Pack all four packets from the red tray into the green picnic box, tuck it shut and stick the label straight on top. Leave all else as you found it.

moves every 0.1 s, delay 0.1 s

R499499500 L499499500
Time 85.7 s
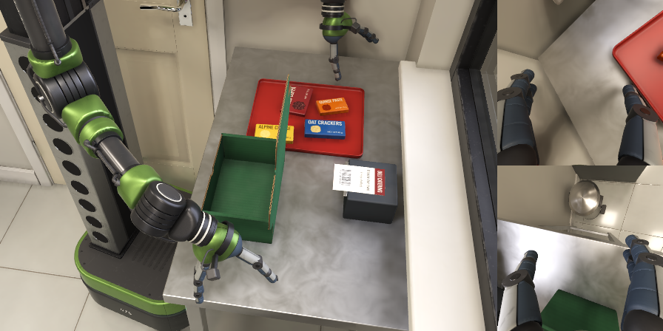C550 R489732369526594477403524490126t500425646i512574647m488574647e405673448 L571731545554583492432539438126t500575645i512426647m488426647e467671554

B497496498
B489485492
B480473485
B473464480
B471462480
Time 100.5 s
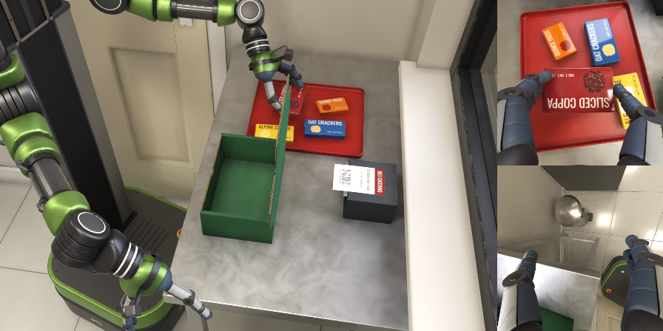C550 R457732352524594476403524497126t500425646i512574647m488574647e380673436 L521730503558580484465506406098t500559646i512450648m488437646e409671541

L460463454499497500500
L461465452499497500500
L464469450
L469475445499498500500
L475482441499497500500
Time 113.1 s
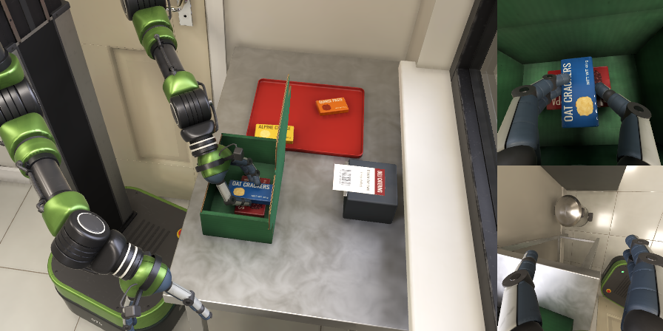C550 R457732351524594476403524497126t500425646i512574647m488574647e380673436 L496739432565575491471514405041t500530645i512478645m488466647e432673531

L499488502t500502500i500498500m500498500
L499478505t500503500i500496500m500497500
L500468510t500504500i500495500m500496500
L501459518t500512500i500483501m500489500
L502455527t500514500i500480501m500488499
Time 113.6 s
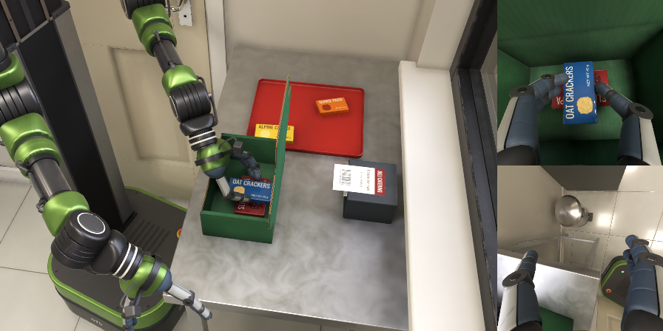C550 R457732351524594476403524497126t500425646i512574647m488574647e380673436 L496732434565575491471514405050t500534645i512473645m488462647e430673535

L505459539m500493499
L507467549499499499500i500491500
L510478559499498498500m500501500
L511488566
L512494571499498498500
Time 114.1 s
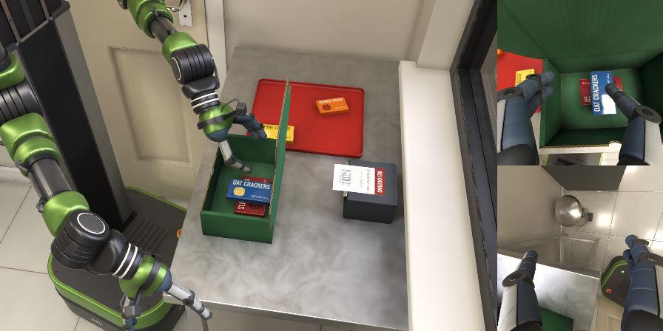C550 R457732352524594476403524497126t500425646i512574647m488574647e380673436 L499718450566575491472513405076t500547645i512454646m488453646e422672549

L512498572499498498500
L512502572499497497500
L512507569
L512516561500497497500
L512523550499497497500
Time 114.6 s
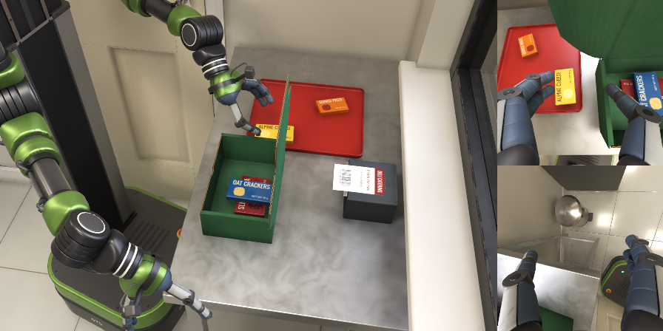C550 R457732352524594476403524497126t500425646i512574647m488574647e380673436 L504719478568573492475512404076t500547645i512454646m488454646e406668557

L512528536
L511530524499498498500
L510525513
L507519506500499498500
L504511502
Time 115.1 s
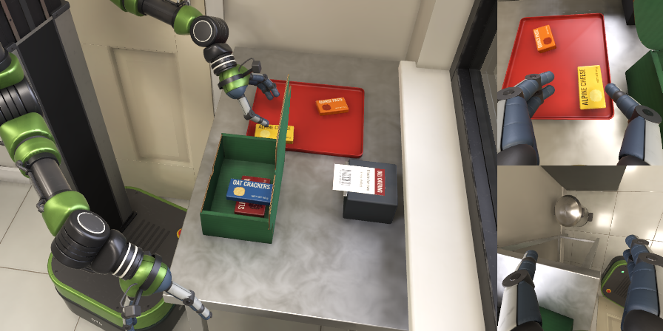C550 R457732352524594476403524497126t500425646i512574647m488574647e380673436 L509729490570571492478512403076t500547645i512454646m488454646e402668554

hold
hold
hold
hold
L503504501502500500500
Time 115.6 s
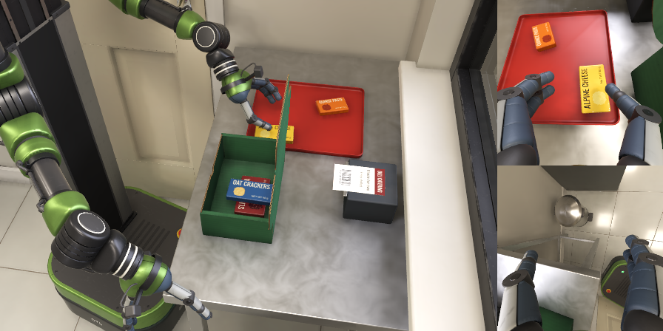C550 R457732352524594476403524497126t500425646i512574647m488574647e380673436 L510731490571570493478512403076t500547645i512454646m488454646e402668553

L506509501504500500500
L509514501505500500500
L510516501505500500500
L508514501
L504512502
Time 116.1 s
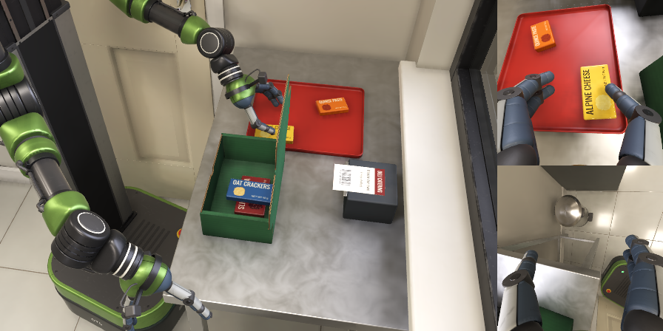C550 R457732352524594476403524497126t500425646i512574647m488574647e380673436 L513736490571571497478517404076t500547645i512454646m488454646e406669551

L501507504
L500503507
L499501511
L500501514501500500500
L500501515
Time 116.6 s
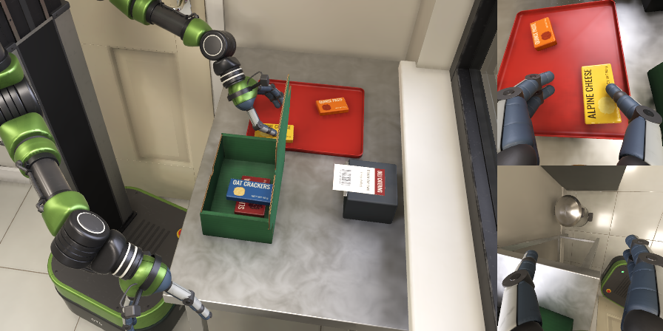C550 R457732352524594476403524497126t500425646i512574647m488574647e380673436 L514738493571571497478518404077t500548645i512454646m488454646e405669550

L500501513
L500501509
L500500506t500499501
L499497503
L499495499500500500500
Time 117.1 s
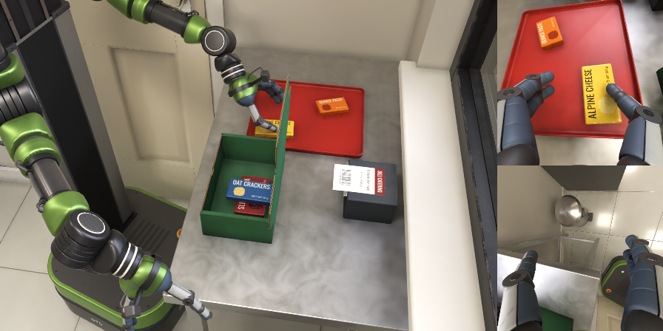C550 R457732352524594476403524497126t500425646i512574647m488574647e380673436 L514737496571571497478518404077t500548646i512454646m488454646e404669550

L498495491498500500500
L496497483496500500500
L496499479495500500500
L496500479495500500500
L497500485t500500499
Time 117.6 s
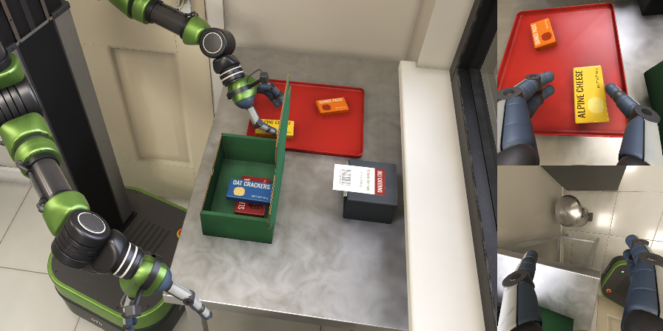C550 R457732352524594476403524497126t500425646i512574647m488574647e380673436 L513736490571570494478514403076t500547646i512454646m488454646e406669551

hold
hold
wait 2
L499503501
L499507501
L499511501
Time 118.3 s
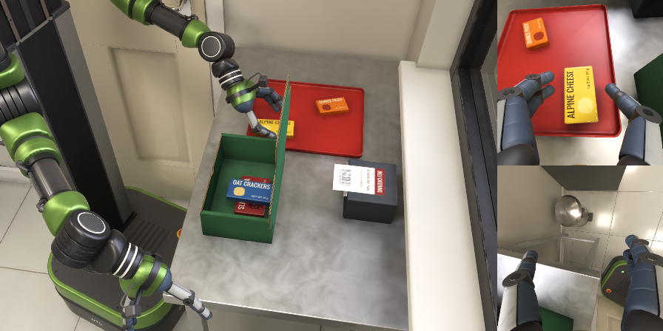C550 R457732352524594476403524497126t500425646i512574647m488574647e380673436 L513737488571570493478512403076t500547645i512454646m488454646e407670551

L499513501
L499512501
L499509501
L499506501
hold
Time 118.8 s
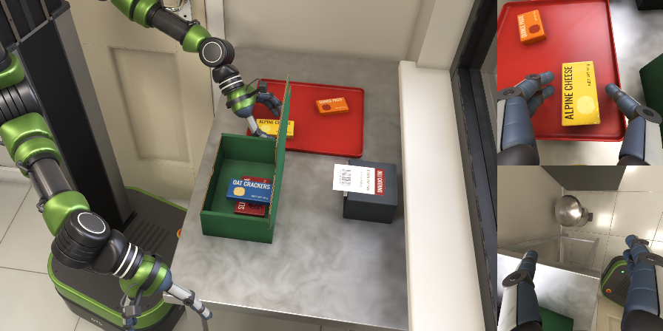C550 R457732352524594476403524497126t500425646i512574647m488574647e380673436 L513741488571570493478512403076t500547645i512454646m488454646e408670551

hold
L499501501500499501500
hold
Lt500501501
L499500501500500500500
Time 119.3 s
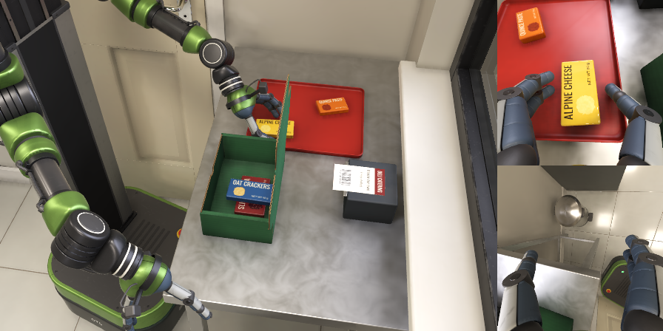C550 R457732352524594476403524497126t500425646i512574647m488574647e380673436 L513742488570571493479512403076t500547645i512454646m488454646e408670550

hold
hold
hold
Lt500497500i500505500m500505500
Lt500489499i500513500m500512500
Lm500512500
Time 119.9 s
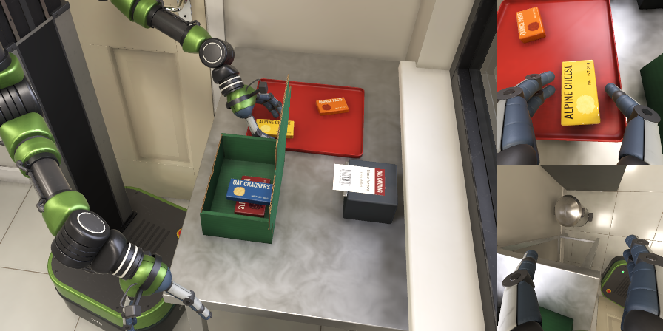C550 R457732352524594476403524497126t500425646i512574647m488574647e380673436 L512742488570571493479512403069t500544646i512459646m488458646e408670550

Lt500488500i500512500m500512500
L500500500t500495500i500505500m500505500
Lt500495500i500505500m500505500
Lt500498500i500501500m500502500
Lt500494499i500503499m500506499
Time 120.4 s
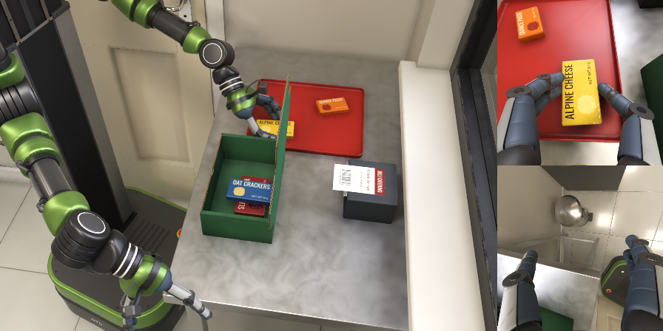C550 R457732352524594476403524497126t500425646i512574647m488574647e380673436 L513742487570571493479512403049t500535645i512470646m488466647e408670550

Lt500490498i500506499m500509498
Lt500490498
L499499501t500489498i500506499m500512498
L499495501m500513498
L498490501m500514498
L495481499i500502500
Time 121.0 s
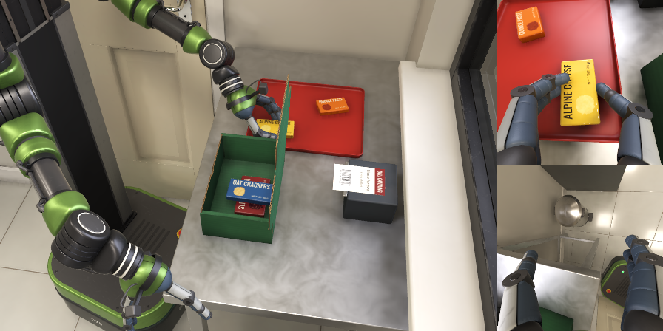C550 R457732352524594476403524497126t500425646i512574647m488574647e380673436 L513742487570571493479512403043t500531645i512477645m488465647e408670551

L489472497
L481462493500501500500
L473455489
L468453483500502500500
L466456476500502500500
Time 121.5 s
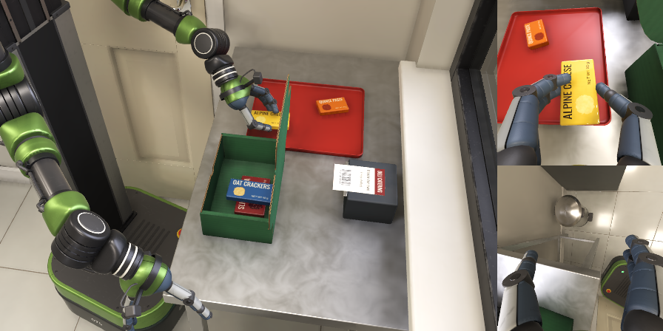C550 R457732352524594476403524497126t500425646i512574647m488574647e380673436 L507729485570571493478512403042t500531645i512479645m488465647e404668558

L470465466500502500500
L477474456500502500500
L485485445499502500500
L491492436499502500500
L494498431500502500500
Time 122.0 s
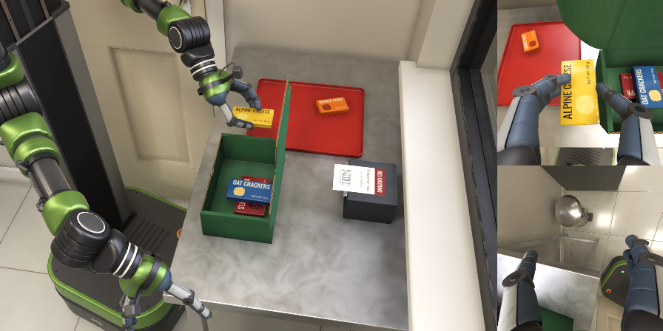C550 R457732352524594476403524497126t500425646i512574647m488574647e380673436 L497718469570571491475512404042t500531645i512479645m488465647e414669560

L495501430500503500500
L496506434
L498511440
L500519450
L502526459499501500500
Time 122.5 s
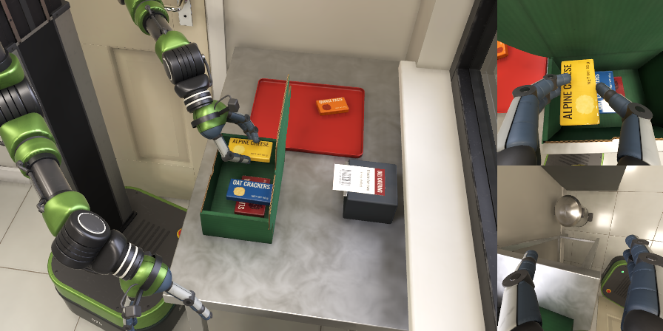C550 R457732351524594476403524497126t500425646i512574647m488574647e380673436 L496720443570571490473513405042t500531645i512479645m488465647e427673543

L503531471
L503532480
L502528489
L501522495
L500515498
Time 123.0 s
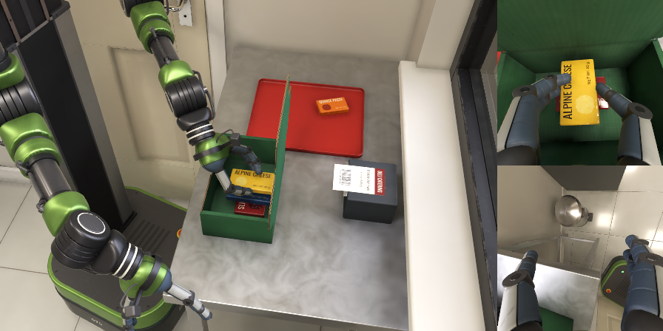C550 R457732351524594476403524497126t500425646i512574647m488574647e380673437 L497731433570570489472512405042t500531645i512479645m488465647e430673534

L499510500
hold
hold
hold
hold
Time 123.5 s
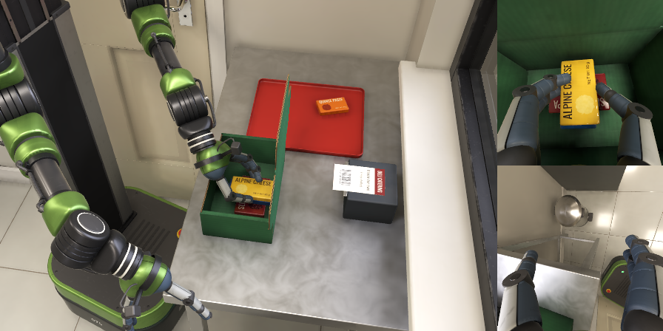C550 R457732351524594476403524497126t500425646i512574647m488574647e380673437 L497735432570571488472512405042t500531645i512479645m488465647e431673533

Lt500493499m500511498
L500497501t500498500m500504500
L500493502t500501500i500499500m500499500
L500488503t500502500i500498500m500498500
L499479508t500503500i500496500m500497500
L499470515t500504500i500495500m500496500
L500461527t500511500i500481501m500489499
